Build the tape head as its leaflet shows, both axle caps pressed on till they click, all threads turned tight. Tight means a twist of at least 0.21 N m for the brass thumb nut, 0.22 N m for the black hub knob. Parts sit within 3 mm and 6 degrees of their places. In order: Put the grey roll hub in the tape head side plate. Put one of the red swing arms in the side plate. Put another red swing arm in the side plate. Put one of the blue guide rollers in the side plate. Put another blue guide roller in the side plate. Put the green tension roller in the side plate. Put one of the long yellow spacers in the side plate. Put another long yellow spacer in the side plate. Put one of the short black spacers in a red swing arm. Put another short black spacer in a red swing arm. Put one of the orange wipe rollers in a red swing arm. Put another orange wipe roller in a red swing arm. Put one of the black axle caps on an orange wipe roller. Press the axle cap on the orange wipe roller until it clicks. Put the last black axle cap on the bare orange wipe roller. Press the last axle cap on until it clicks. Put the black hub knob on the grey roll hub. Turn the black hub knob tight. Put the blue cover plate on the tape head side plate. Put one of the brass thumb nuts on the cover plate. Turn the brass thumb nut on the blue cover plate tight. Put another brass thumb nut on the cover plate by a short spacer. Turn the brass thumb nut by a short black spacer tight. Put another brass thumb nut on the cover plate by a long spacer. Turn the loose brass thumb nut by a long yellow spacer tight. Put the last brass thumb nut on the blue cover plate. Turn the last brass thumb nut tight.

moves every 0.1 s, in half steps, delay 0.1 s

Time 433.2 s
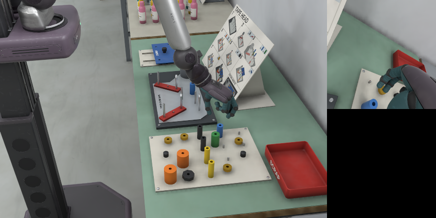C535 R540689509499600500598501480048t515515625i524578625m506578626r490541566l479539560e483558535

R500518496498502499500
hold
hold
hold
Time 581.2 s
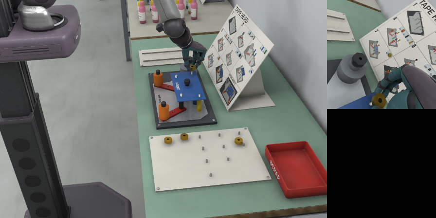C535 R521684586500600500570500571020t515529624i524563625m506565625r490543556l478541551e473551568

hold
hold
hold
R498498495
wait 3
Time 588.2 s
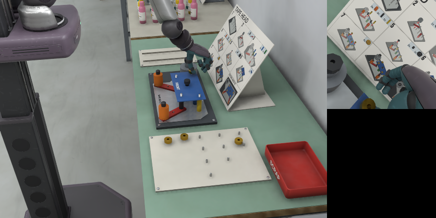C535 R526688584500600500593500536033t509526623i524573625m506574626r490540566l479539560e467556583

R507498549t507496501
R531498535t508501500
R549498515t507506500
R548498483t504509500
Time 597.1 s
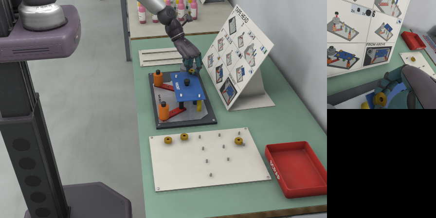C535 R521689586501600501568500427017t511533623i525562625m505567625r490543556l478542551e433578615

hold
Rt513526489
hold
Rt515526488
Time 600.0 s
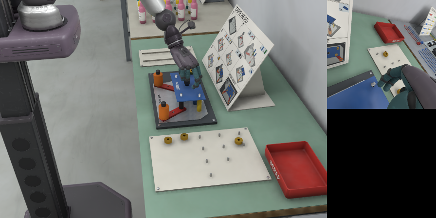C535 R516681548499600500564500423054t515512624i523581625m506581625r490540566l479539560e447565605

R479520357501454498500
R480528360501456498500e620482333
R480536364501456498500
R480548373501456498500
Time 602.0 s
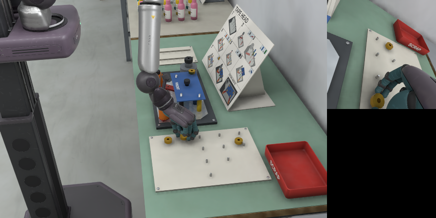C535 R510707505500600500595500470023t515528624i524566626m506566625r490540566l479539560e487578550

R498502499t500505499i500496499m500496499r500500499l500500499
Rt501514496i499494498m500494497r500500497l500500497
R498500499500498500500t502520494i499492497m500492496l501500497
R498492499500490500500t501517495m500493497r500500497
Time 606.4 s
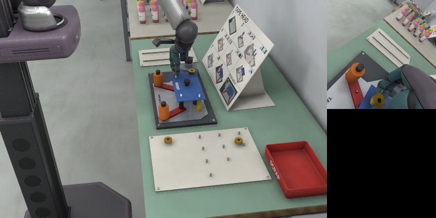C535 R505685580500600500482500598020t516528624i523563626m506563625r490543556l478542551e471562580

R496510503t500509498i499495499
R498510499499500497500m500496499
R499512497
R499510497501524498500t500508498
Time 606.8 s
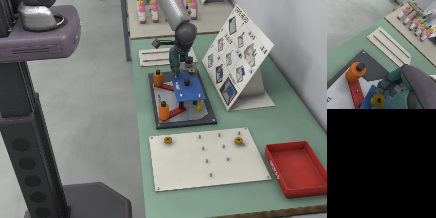C535 R505686580501600499482501598020t515528624i523563626m506564625r490543556l478542551e471563581

R498506499501568498500t500507498i500496498
R498500499503586499500m500497499r500500501
R497500496500566500500t500507498i500498499l501500501
Rt501511498i499497500m500497499
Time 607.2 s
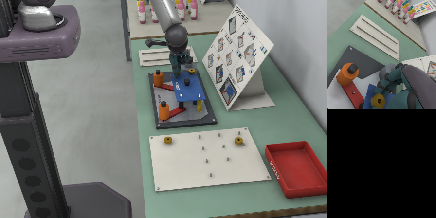C535 R505688580502600500515500599021t514527624i524562625m506563625r490543556l478542551e470560580

Rt502513497i499495499m500495498
Rt503513497m500494498r500500499l500500499
Rt503511497
Rt502508498i499496499m500496499
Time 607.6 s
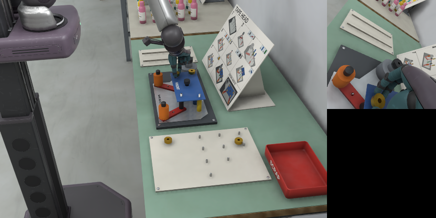C535 R505688580501600499523501597020t515528624i524562625m506563625r490543557l478542552e470559580

Rt500503500i500499500m500499500r500500501l500500501
Rt500499500i500501500m500501500r500500501
Rt500497500i500503500m500503500
Rt500495500i500505500m500505500
Rt500492500i500511500m500510500r500498503l501498503
Rt500495500i500509500m500508500r500497504l500499503
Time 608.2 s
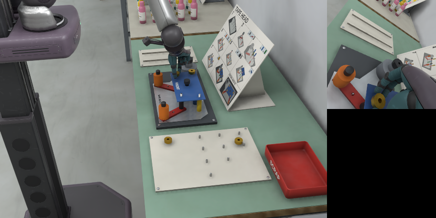C535 R505688580501600499523501597026t514525624i524566626m506566626r490542557l478542552e470559580

Ri499505500m500504500r500499506l501497504
Rl501498503
Rt501500500r500501503l501499504
R497498501r500500502
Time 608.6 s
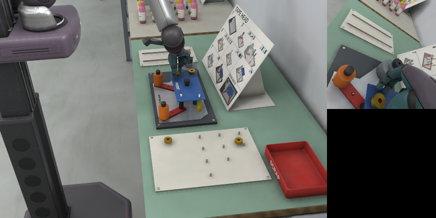C535 R505688580501600499523501597039t514520624i524574626m506574626r490540563l479539557e470559580

R492496511502500501500r500500502
R485494524
R481496535
R483496543502500501500e482498525
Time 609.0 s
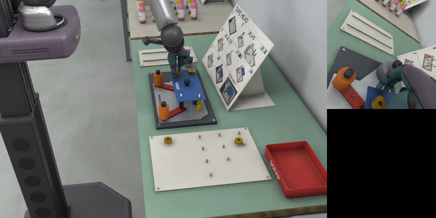C535 R504687582501600500523500597039t515520624i523574626m506573626r490541566l479539559e469558580

R499498547t500503500
R519498544
R539500528500500500500t498506500
R552498505t496506499
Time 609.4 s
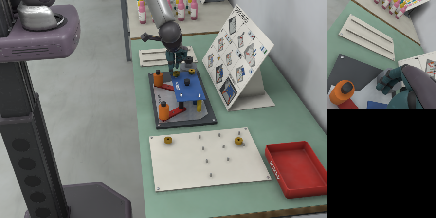C535 R503687589500600500523500597042t518517625i523574626m506573626r490541566l479539559e467558584

R546498475t494504499
R530500453t494500499
R502500446t497498500
R480500453t499495501
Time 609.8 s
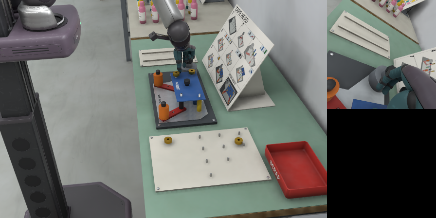C535 R511687589500600500523500597033t514526623i523574626m506573626r490541566l479539559e469560582

R460498474t501495501
R448500495t503495501
R454500518t505497501
R465500536t507500500
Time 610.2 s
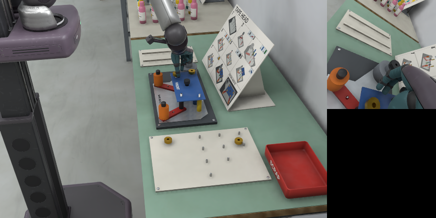C535 R507687583501600500523500597040t509518624i523574626m506573626r490541566l479539559e470559580

R492498548t507504500
R517498548t505507500
R541498529t501507500
R550498504t498507499e511520497
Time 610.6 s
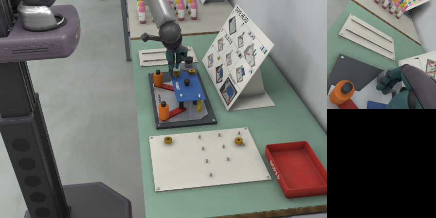C535 R503687589500600500523500597042t519516625i523574626m506573626r490541566l479539559e467558583

R544498474t495504499e516518488
R529500454t494500499
R503500447t494497500
R480500453t496494501
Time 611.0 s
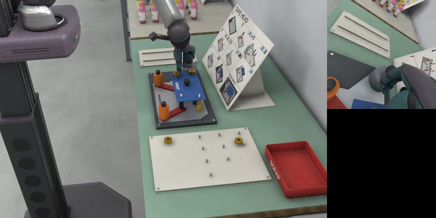C535 R511687589500600500523500597031t517527623i523574626m506573626r490541566l479539559e469560582

R457500470t498491502
R446500491t501490502
R450502516t505492501
R465500536t507497501
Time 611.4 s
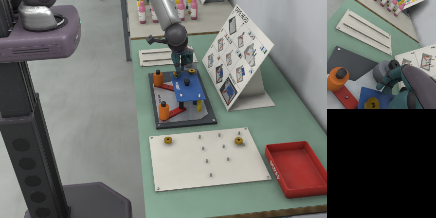C535 R507687583501600500523500597039t508519624i523574626m506573626r490541566l479539559e470559580

R490500547t507502500
R516498547t505505500
R539498528t502507499
R551498507t498509499
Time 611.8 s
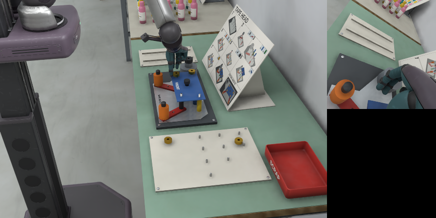C535 R503688589500600500523500597046t519512625i523574626m506573626r490541566l479539559e467558583

R546498477t494508499
R532500454t492503500
R504500446t492499500
R479502450t494495501e507502490
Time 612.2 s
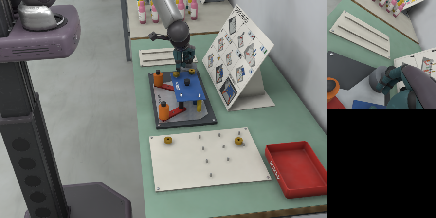C535 R511687589500600500523500597031t519527623i523574626m506573626r490541566l479539559e469560581

R457502470t497492501
R446502491t500491502
R450500516t504492501
R463500535t508497501
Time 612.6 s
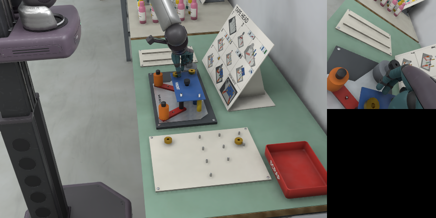C535 R507688583501600500523500597038t507520624i523574626m506573626r490541566l479539559e470559580

R490500547t509502500
R515500549t507507500
R538498530t504509500
R552498505t499511499
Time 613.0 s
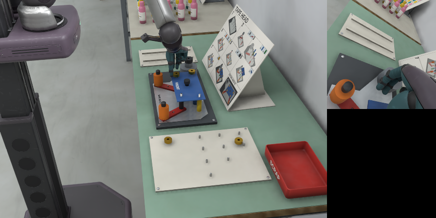C535 R503688589500600500523500597047t519512625i523574626m506573626r490541566l479539559e468558583

R546498475t495508499
R530500453t493504500
R504500446t493499500
R481500451t494494501
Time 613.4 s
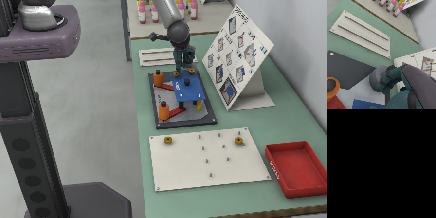C535 R511688589500600500523500597031t519528623i523574626m506573626r490541566l479539559e470560581

R457500470t497491501
R446500491t500489502e490492510
R448502517t504491501e484494521
R459502530t507496501e482496525
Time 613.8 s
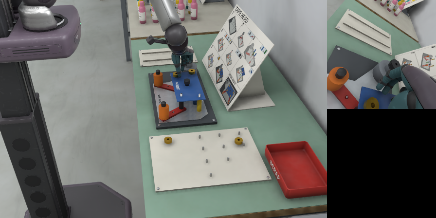C535 R507688583501600500523500597038t508521624i523574626m506573626r490541566l479539559e470559579

R472500510t508502500
R484500480t506506500
R505500457t503505500
R521500457t500503500
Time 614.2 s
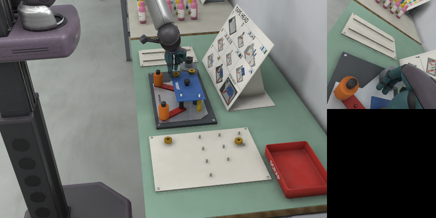C535 R501688585500600500523500597042t516517625i523574626m506573626r490541566l479539559e468558582

R524500472t499502500
hold
Rt499501500
hold
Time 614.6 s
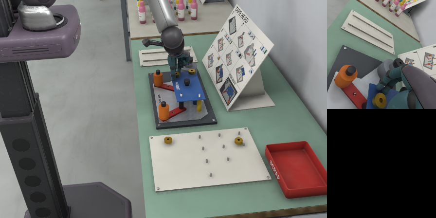C535 R505688580500600500523500597039t516520625i523574626m506573626r490541566l479539559e471559578

hold
R493498512
R488496530
R483496543
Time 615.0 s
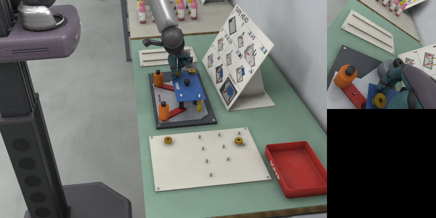C535 R505688581500600500523500597038t515520625i523574626m506573626r490541566l479539559e471559579

R484496546
R499498547
R518498546
R541498529t499507499
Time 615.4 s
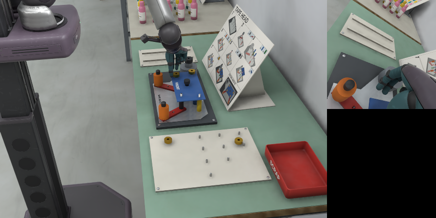C535 R503688588500600500523500597043t517515625i523574626m506573626r490541566l479539559e468558582

R552498505
R547498476t494505499
R530500453t493501500e519516481
R501498448t496499500
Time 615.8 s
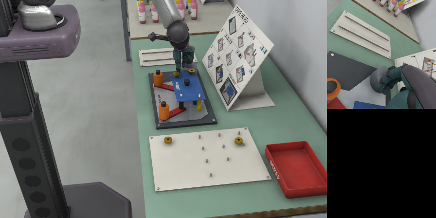C535 R510688590500600500523500597033t516526624i523574626m506573626r490541566l479539559e469560581

R479498455t498496501
R459498475t500495501
R450500496t502496501
R451500519t505497500
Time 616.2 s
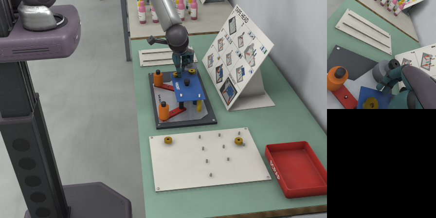C535 R508688583500600500523500597037t509521624i523574626m506573626r490541566l479539559e471560579

R459500530t507500500
R474498511t508503500
R488498480t506507500
R527498458t502504500
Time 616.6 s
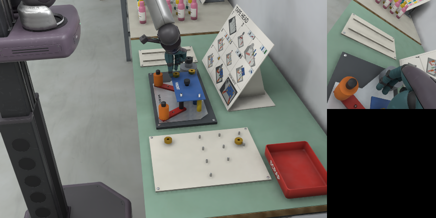C535 R501688586500600500523500597040t515518624i523574626m506573626r490541566l479539559e469558581

R563500463t499502500
R567500498t498500500
R545500526e500516509
R506498522
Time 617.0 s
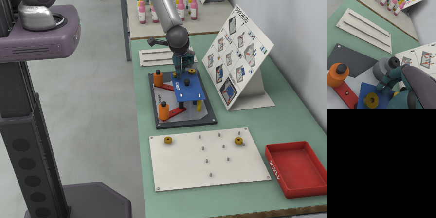C535 R510689582500600500523500597038t515521625i523574626m506573626r490541566l479539559e472560578

R479496500
R458498489
R449498498
R451500519t504500500
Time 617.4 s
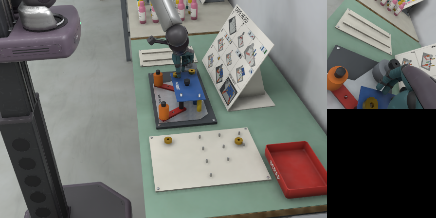C535 R508688583500600500523500597039t511519624i523574626m506573626r490541566l479539559e471560579

R461500531t506502500
R472500510t506505500
R486498479t504508500
R527498458t500504500
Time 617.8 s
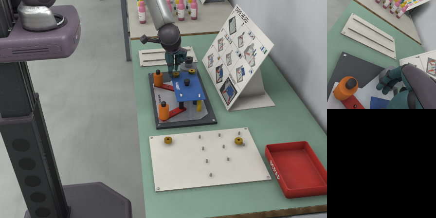C535 R502688586500600500523500597039t517519625i523574626m506573626r490541566l479539559e469558581

R563498463t499500500e523520478
R568500496t498499500e515524492
R543500525
R506498522
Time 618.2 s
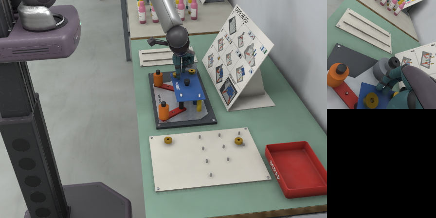C535 R510689582500600500523500597038t516521625i523574626m506573626r490541566l479539559e472560578

R479498500
R458498489
R449498498t502500500
R451498519
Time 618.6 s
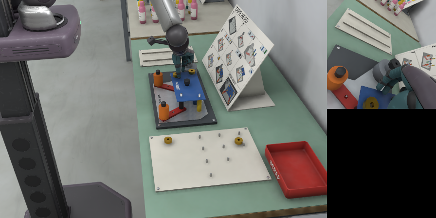C535 R509688583500600500523500597038t512521624i523574626m506573626r490541566l479539559e471560579

R458500532t506502500
R471498512t505505500
R484498480t503507499
R506498455
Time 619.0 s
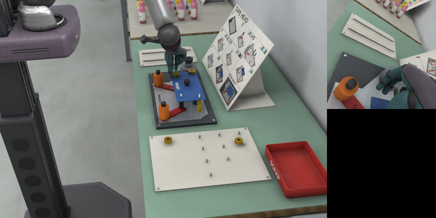C535 R501688586500600500523500597039t516520625i523574626m506573626r490541566l479539559e469558581

R524500456t499500500
R526500473t498499500
hold
hold
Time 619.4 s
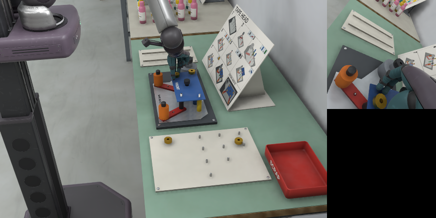C535 R505689580500600500523500597038t516521624i523574626m506573626r490541566l479539559e471559578

hold
Rt500506500i500493500m500493500
Rt500512500i500487500m500487500
Ri500487499m500487499
Rt500509500i500493499m500497499
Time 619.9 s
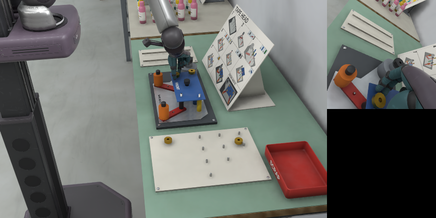C535 R505689580500600500523500597027t515526624i523568626m506567626r490541566l479539559e471559578

Rt500504499m500495498
Rt502517494i499491497m499489495r500500498l500501498
Rt503528488i498485495m499483493r500500497l501500497
Rt503531486i497483493m499481491l501500497
R499498497500506500500t503531486i497483493m499480491r500500497l501501498
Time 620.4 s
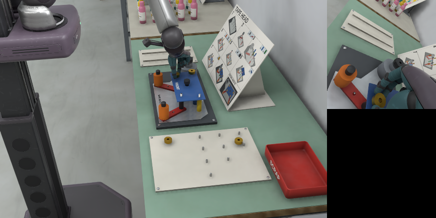C535 R505689580500600500523500597018t515531624i524562625m506565626r490541564l479539558e471559578

R499498497500542500500i497483494r500500497l501500498e491490509
R501496498500584500500l500500498
R499496497501616498500r500500497l500500498e465476536
R499496497501628498500t504530487m501483492l500500498
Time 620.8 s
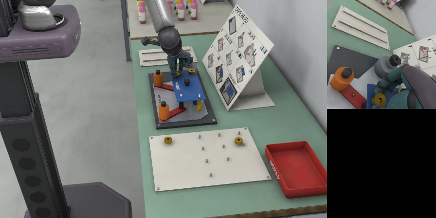C535 R505689580500600500541500591016t515531624i525561625m504563625r490541561l479539555e470558579

R499498497500632500500t505529488i496485494m501484493r500501497l500501498e430490578
R500498496500634500500t506528489i496486495m501485493l500501498
R501496494498634499500t507527489i496487495r500501498
R499496493498626499500t508526490r500501498l500501499
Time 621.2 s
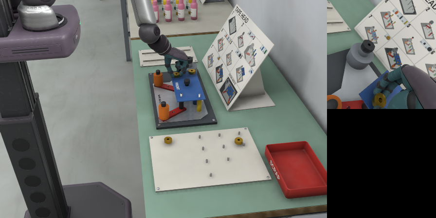C535 R505689580500600500592500539016t512531624i525560625m505563626r490541558l479540552e461555590

R498496495500590500500t509525491i496488496m500485494
R497496494501550498500t511524491m500485494r499501499
hold
Rt515523492i496489496
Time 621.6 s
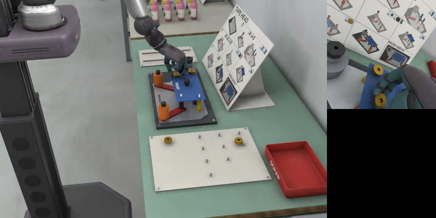C535 R505689581500600501599500483016t508531623i525560625m506565626r490542556l478541551e446558603

Rr500501500
Rt516522492
R499498488497520501500m500484493
R499498486497554501500t516522492
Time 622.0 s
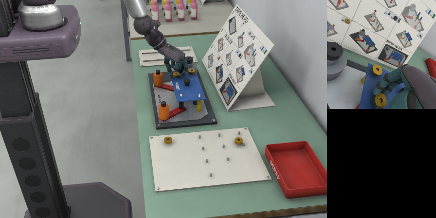C535 R505689581501600501598500481017t509531623i525560625m506565626r490543556l478541551e444559605

R499498490499568502500
R495498493500552500500
R498498504t512525491i496483494m499490496
Rt512526491i496481493
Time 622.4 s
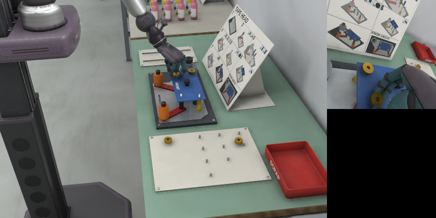C535 R505689579500600500589500454017t513530624i525564626m507560625r490543556l478541551e432566613

hold
Rt514526490
Rt511519493i497486495m500493497
R501498503t504506499i499495499m500497499
